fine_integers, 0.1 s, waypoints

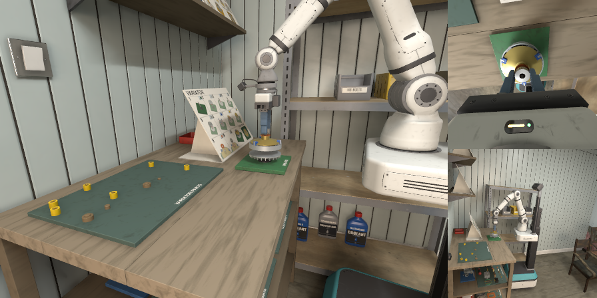R 472 149 969, -1 -1 -100, 11 -99 1, 31. Base. Camera 185 911 1117, 50 -83 -26, -86 -51 -2
47241,14851,96860,31303,1788,-94,3088,0,0,0

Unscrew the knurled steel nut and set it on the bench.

47246,14892,96822,31300,1836,-96,2197,-7,0,0
